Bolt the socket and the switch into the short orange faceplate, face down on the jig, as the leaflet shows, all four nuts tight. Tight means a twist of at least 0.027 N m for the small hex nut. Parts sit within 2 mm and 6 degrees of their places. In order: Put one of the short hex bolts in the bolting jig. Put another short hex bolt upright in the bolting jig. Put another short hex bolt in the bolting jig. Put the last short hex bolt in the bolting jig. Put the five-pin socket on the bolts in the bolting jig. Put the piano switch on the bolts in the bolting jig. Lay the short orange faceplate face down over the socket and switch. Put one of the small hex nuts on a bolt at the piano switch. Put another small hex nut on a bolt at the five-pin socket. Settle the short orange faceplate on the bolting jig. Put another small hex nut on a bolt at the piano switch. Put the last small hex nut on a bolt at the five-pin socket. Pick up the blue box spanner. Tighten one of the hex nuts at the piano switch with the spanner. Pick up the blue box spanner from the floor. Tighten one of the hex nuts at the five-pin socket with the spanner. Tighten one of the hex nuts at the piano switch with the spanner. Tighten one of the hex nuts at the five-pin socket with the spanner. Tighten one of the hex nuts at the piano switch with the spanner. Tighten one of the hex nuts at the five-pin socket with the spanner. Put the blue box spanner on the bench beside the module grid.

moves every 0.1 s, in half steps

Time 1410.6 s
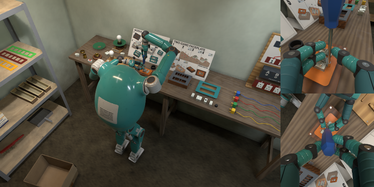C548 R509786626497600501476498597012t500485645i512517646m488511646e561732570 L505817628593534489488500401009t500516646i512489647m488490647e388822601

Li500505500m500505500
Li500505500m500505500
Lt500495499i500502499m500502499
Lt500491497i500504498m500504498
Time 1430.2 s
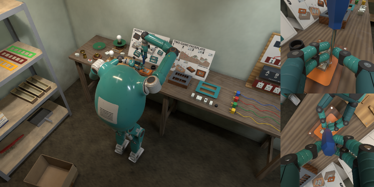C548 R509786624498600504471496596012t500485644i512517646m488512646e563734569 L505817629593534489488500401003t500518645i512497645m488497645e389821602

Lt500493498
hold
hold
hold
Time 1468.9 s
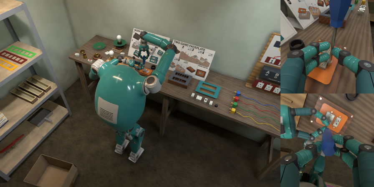C548 R508786623501600500600499499012t500485644i512517646m488512646e559726569 L504817629593534489488500401003t500517645i512497645m488497645e388821602

hold
hold
hold
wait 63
R500504500499514501500
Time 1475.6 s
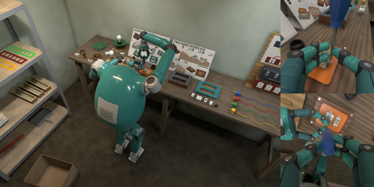C548 R508786623501600500600499497012t500485644i512517646m488512646e559726569 L504817629593534489488500401003t500517645i512497645m488497645e388821602

R500504500499524501500
hold
R499504499500506500500
hold
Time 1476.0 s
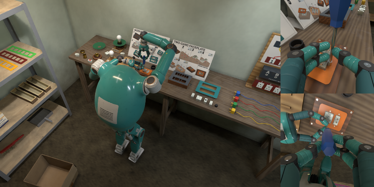C548 R508786623501600500599499487012t500485644i512517646m488512646e559726569 L504817629593534489488500401003t500517645i512497645m488497645e388821602

hold
hold
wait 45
R500504500497490500500
R500502500497480500500
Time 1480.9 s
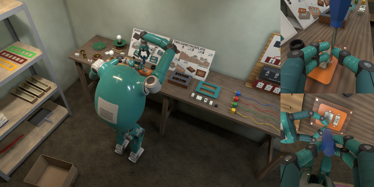C548 R508786623501600499599499489012t500485644i512517646m488512646e558726569 L504817629593534489488500401003t500517645i512497645m488497645e388821602

R500502500500486500500
hold
hold
hold
L504500501t500495499i500499501m500499501
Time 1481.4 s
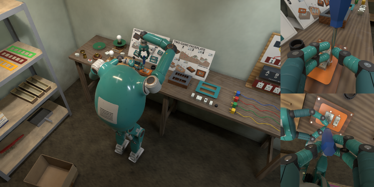C548 R508786623501600500600499496012t500485644i512517646m488512646e559726569 L504817629593534489488500401003t500517645i512497645m488497645e388821602

L504500496t500502500i500490502m500490502
Lt500512500i500477502m500477502
Lt500517501i500474501m500474501
Lt500515500i500478500m500478500
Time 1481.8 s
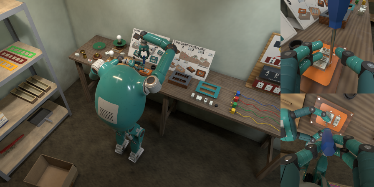C548 R508786623501600500600499496012t500485644i512517646m488512646e559726569 L505817628593534489489500401029t500526645i512480647m488480647e388822601

Lt500508500
hold
hold
R500498500500496500500
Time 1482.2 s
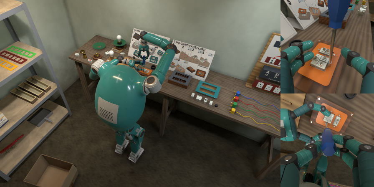C548 R508786623501600500600499496012t500485644i512517646m488512646e559726569 L505817628593534489489500401049t500534645i512467647m488467647e388822601

R500492500500494500500
R500486500
R500478500500496500500m500490497
R503478500500476500500
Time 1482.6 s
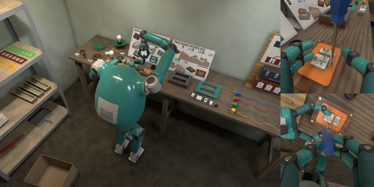C548 R508783623501600499600499500012t500485645i512517646m488511646e558725569 L505817628593534489489500401050t500534645i512467647m488467646e388822601

R504480501500450500500
R507488501500422500500
R508498500503402500500e513512498
R508500500503394500500 L501500499
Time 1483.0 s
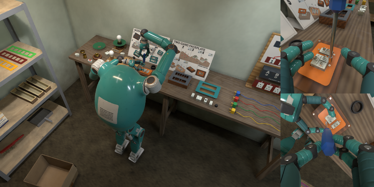C548 R509781623500600501586499551012t500485645i512517646m488511646e560727569 L505817628593534489489500401050t500534645i512467647m488467646e388822601

R507500501501392499500 L506500497
R506500503501392499500e508514500 L506500497
R506500500501392499500 L506500497
R507500501503392497500 L507500496
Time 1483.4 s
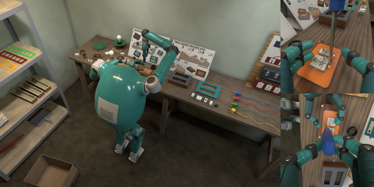C548 R510780624499600502532498595012t500485645i512517646m488511646e562730568 L506817628593534489489500401050t500534645i512467647m488467646e389822602

R507500501503392497500 L507500496
R506498500501392499500e508510497 L507500496
R506500500501392499500 L508500494
R504500498501392499500 L510500496
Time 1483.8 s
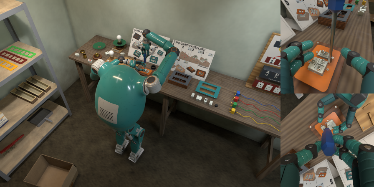C548 R512780624498600503444496583012t500485645i512517646m488511646e564733568 L508817627593534489489500401050t500534645i512467647m488467646e390822602

R506500497501390499500 L510500496
R506498497503390497500e507508498 L508498497
R504500496503392497500 L508500494
R503500494501392499500 L508500494
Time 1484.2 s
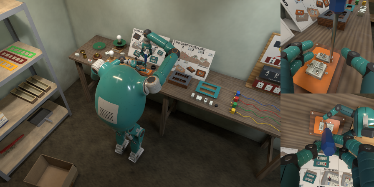C548 R513780623496600502401496516012t500485645i512517646m488511646e566736568 L510817626593534489489500401050t500534645i512467647m488467646e392823602

R503498494501392499500 L507500496
R503498494501392499500e501504499 L507500496
R503500494501392499500 L507500496
R503500494503392497500 L507500496
